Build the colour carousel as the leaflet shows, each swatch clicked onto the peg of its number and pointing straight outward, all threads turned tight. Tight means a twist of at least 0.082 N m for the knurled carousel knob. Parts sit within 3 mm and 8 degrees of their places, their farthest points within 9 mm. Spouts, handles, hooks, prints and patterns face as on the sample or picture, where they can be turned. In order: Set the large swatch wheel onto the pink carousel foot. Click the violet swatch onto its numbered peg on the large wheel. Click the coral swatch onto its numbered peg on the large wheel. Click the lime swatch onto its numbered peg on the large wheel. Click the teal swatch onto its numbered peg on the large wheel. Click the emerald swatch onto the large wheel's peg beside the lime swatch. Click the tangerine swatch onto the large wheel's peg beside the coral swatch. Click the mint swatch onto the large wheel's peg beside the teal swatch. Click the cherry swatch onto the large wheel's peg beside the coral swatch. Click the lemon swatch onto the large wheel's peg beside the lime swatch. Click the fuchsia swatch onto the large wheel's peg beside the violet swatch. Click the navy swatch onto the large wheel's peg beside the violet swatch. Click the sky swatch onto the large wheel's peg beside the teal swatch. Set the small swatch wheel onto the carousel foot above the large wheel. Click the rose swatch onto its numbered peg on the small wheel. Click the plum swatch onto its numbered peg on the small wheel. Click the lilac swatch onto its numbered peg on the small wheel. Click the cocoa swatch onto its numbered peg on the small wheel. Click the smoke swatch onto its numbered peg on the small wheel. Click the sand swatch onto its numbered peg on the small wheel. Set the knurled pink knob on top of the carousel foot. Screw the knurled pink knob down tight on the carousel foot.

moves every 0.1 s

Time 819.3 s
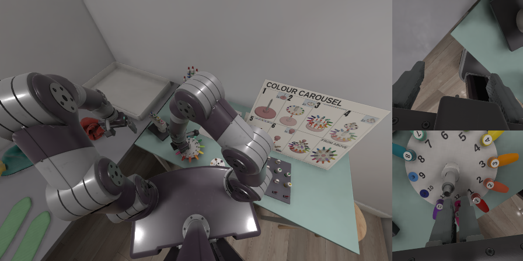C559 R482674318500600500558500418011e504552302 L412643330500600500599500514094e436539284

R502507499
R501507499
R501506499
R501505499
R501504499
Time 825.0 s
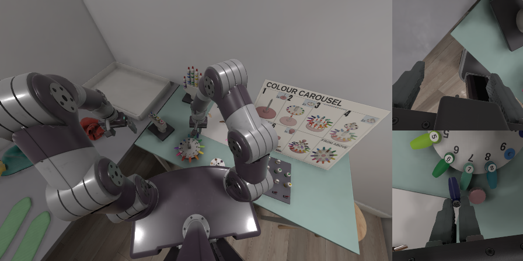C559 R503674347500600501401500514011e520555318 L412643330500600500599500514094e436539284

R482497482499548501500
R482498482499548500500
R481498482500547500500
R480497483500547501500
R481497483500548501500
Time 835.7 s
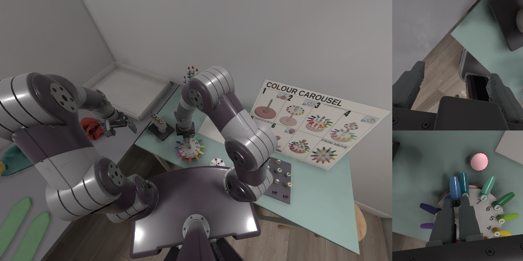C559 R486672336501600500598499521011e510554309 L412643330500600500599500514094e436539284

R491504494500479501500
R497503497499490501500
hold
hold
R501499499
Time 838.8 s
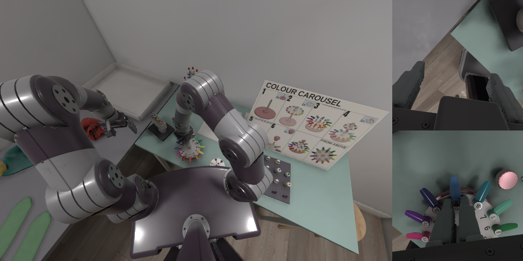C559 R485679334501600501578499563011e505558312 L412644330500600500599500514094e436540284

hold
R500499500
R501498500500500500510
R502499499501500500505
hold
hold
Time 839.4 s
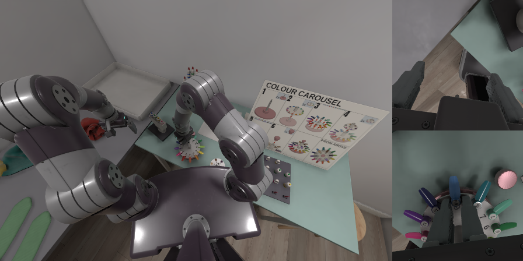C559 R485679334501600501578498563016e505558312 L412644330500600500599500514094e436540284

hold
R501494499 L494495498
R501487499 L484491497
R500472499 L475495496
R500456498 L469504495
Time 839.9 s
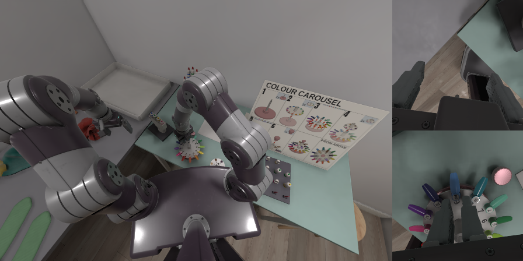C560 R485675334501600502578498563016e508553309 L407642329500600500599500514094e434540283

R506445499499505500500 L476506496
R513442500498513501500
R524446501499526501500 L500499499
R535453503499538500500
R533468502499536500500
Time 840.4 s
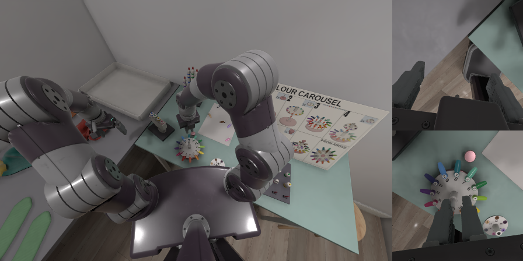C559 R494645336499600501595500531016e524537296 L399643328500600500599500514094e430542285

R522484501499524499500
R511495501500512499500
R504499500500505499500
hold
hold
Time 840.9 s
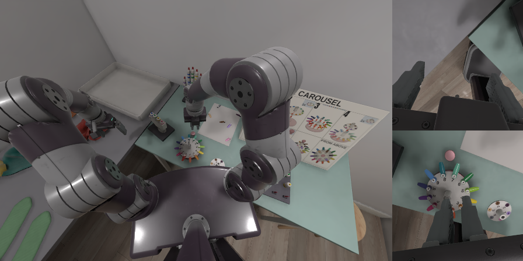C559 R499641336500600500600500508016e528535294 L399644328500600500599500514094e431542285

R501499499
hold
hold
B494499497
B482496489
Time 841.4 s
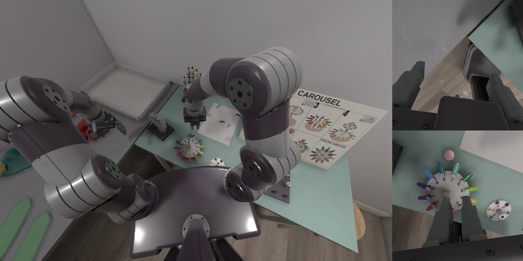C560 R500641336501600500600499508016e528535293 L400644328500600500599500514094e431542284

B467493480
B454490473
B448489470
B449489470
B457491474
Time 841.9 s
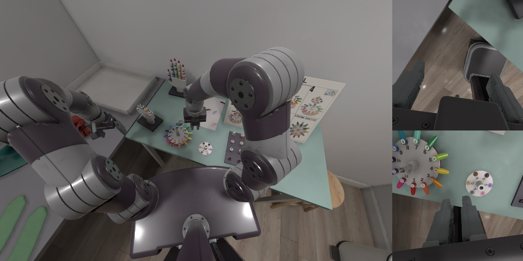C559 R499640337500600501600500508016e526535298 L399643329500600501599500514094e428541288

B470494481
B485497491
hold
hold
hold
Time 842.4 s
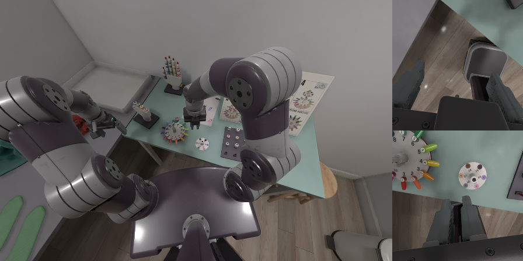C560 R499641336500600500600500508016e529535293 L400644328500600500599500514094e431542284

hold
hold
hold
hold
hold
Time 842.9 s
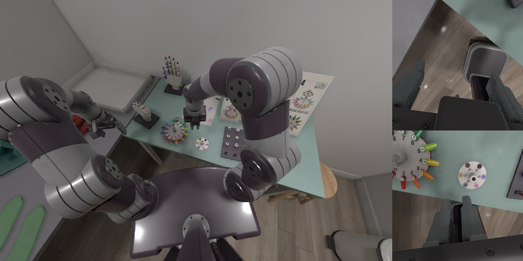C559 R499641336500600500600500508016e528535294 L399643328500600500599500514094e430542285

R512513497
R523528494
R526542494
R523551495500500500526
R515551497
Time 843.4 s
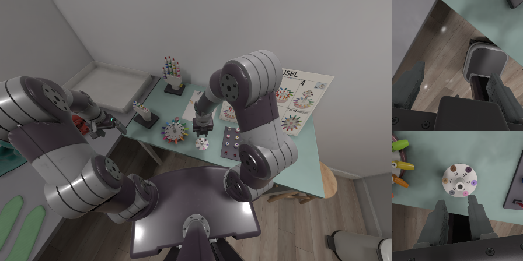C559 R510661334500600499600500508042e527541302 L399643328500600500599500514094e430542285

R505543499
R501530499
R501517499
R501507499
hold
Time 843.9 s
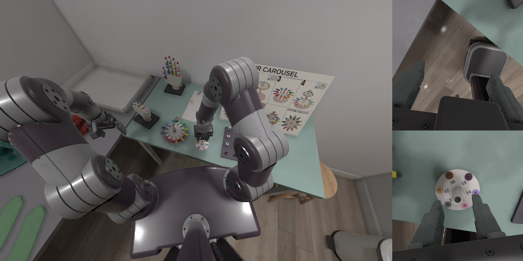C559 R510672334500600500600500508042e523549312 L399643328500600500599500514094e430541285

hold
hold
R500503500e501505498 Le502504497
R500508499
R501516498
R501521499
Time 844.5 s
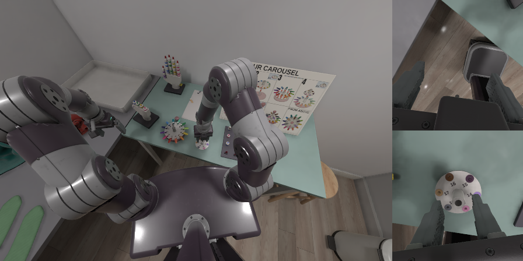C559 R510675334500600500600500508042e522551313 L399642328500600500599500514094e431541284

R501518499
R501511499
hold
hold
hold
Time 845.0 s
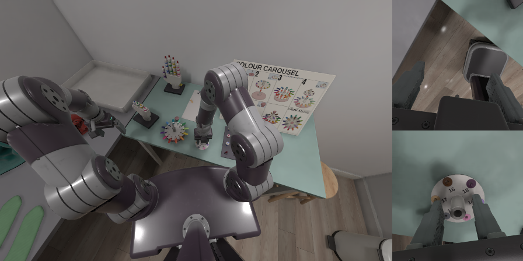C559 R510680333500600500600500508042e520555316 L399642328500600500599500514094e431541284

R501500499500500501472
hold
hold
R500499500
hold
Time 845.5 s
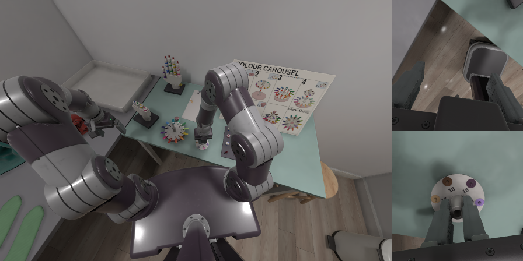C559 R510681334500600500600500508019e520555317 L399642328500600500599500514094e431541284

R501499499500500500495
hold
hold
hold
R501492499
R501483499
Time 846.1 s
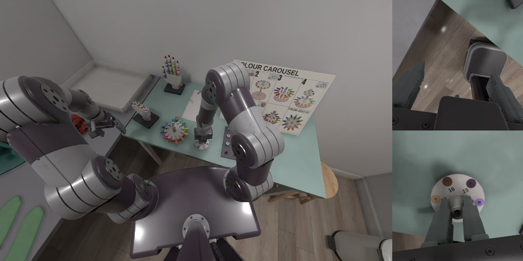C560 R510678334500600500600500508019e521554316 L399642328500600500599500514094e431541284

R501467499
R500453499
R495447501500503500500
R486451504500506500500
R469464513499513500500
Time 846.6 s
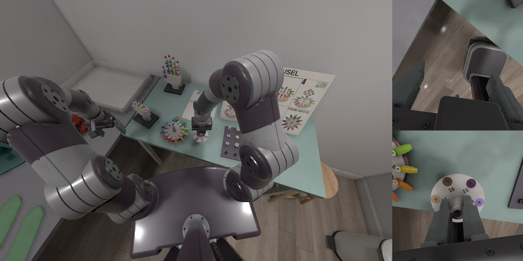C559 R505654336499600501600501501019e527540302 L399642328500600500599500514094e431541284

R453479521499520500500
R445489525499524500500
R442493526500525500500
R442494526500525501500
R447495523500523501500
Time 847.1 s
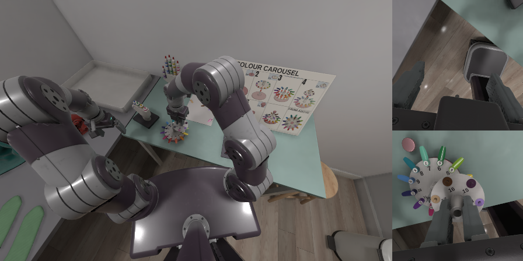C560 R476650349501600499591499458019e514547307 L400642328500600500599500514094e431541284

R461497516501518501500
R476500510501511501500
R489500505
R498500501500501501500
R501499499
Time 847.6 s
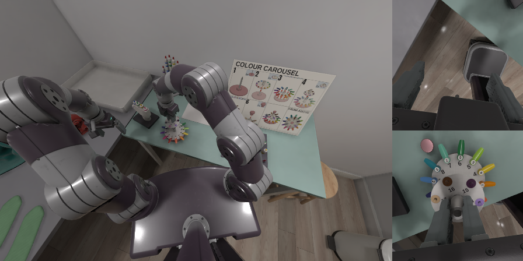C559 R467650353500600500584500446019e507552311 L400642328500600500599500514094e431541284

hold
hold
hold
R501502498
R501505497
R501507497
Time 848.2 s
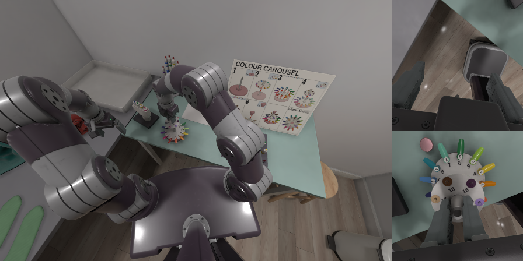C559 R467651353500600500584500446019e506553311 L400642328500600500599500514094e431541284

R501508498
R501509499
R501510500
R501508500
R501505499
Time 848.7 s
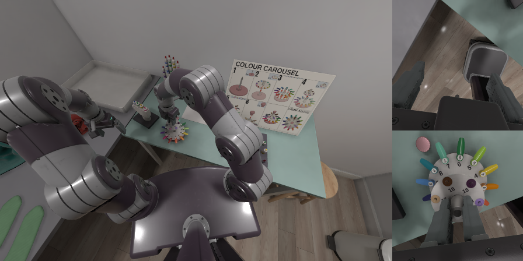C559 R467656352500600500584500446019e505555312 L400642328500600500599500514094e431541284

hold
R501500499
hold
hold
R501510499
R501520499
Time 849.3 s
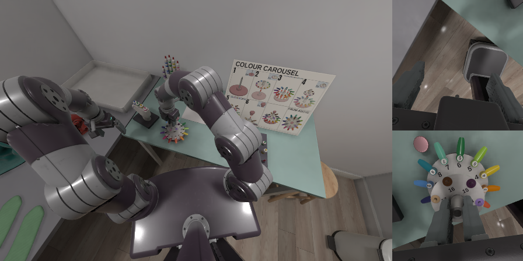C559 R467660352500600500584500446019e504556313 L399642328500600500599500514094e431541284

R501520500
R501514500
R501507499
hold
hold
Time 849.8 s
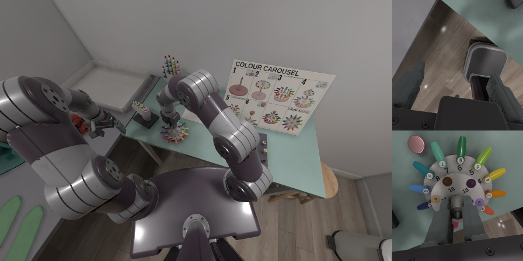C559 R467665352500600500584500446019e503560315 L399642328500600500599500514094e431541284

R501500499500501500523
hold
R501500499500500500500
hold
R501497499
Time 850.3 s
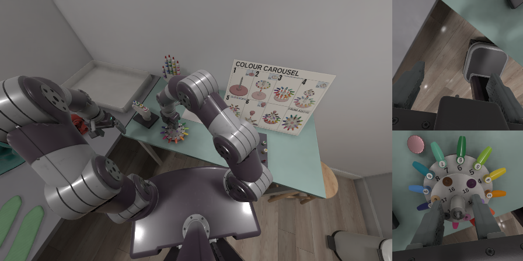C560 R467665352500600500584500446042e503560315 L400642328500600500599500514094e431541284

R501490499
R501481499
R502467499500501500500
R505460500500505500482
R513474504500518500500
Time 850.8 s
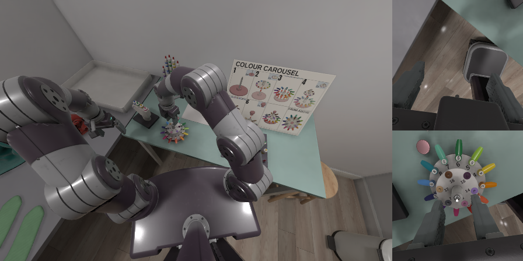C559 R468651353500600500580501440025e506553311 L400642328500600500599500514094e431541284

R521495508500532500500
R528508512500543500500
R531513513500548500500
R532514513499550500500
R532514513500550500500
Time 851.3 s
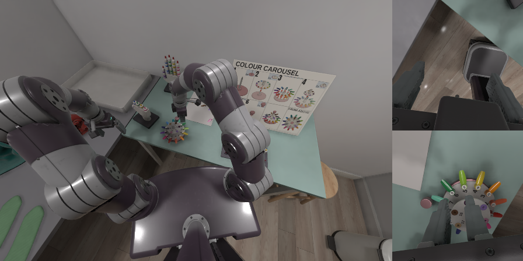C560 R483657360499600500509500400024e513553315 L399642328500600500599500514094e431541284

R533514513500551499500
R532513513500551499500
R532514514500551500500
R533514513500551500500
R532514513500551500500
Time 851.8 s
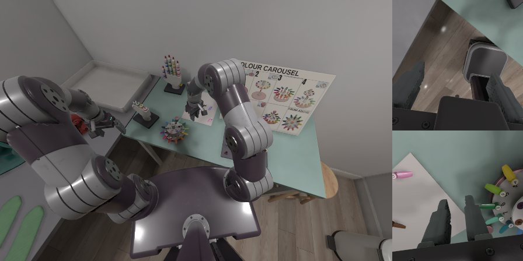C560 R500665367499600499423499436024e520556322 L399642328500600500599500514094e431541284

R532514513500550499500
R532513514500550499500
R532514513500551500500
R532514513501550500500
R532514513501551499500
